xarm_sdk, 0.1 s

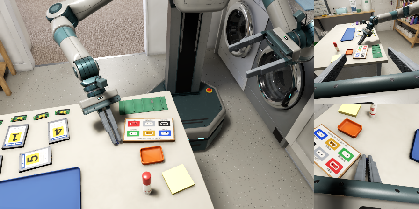R 695 -428 17, 62 30 -73, 43 -90 0, 7. L 579 8 232, 7 -95 -31, -100 -9 4, 128. Camera 1232 -356 736, -69 9 -72, 12 99 1
right.set_servo_cartesian([695.0, -428.2, 17.1, 179.9, -43.3, 25.8])
right.set_gripper_position(44)
left.set_servo_cartesian([578.7, 7.7, 231.8, 172.5, -72.0, -77.7])
left.set_gripper_position(850)

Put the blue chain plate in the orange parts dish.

right.set_servo_cartesian([659.7, -431.0, 14.1, 180.4, -42.9, 22.5])
right.set_gripper_position(56)
left.set_servo_cartesian([578.6, 7.4, 231.8, 172.7, -72.1, -77.9])
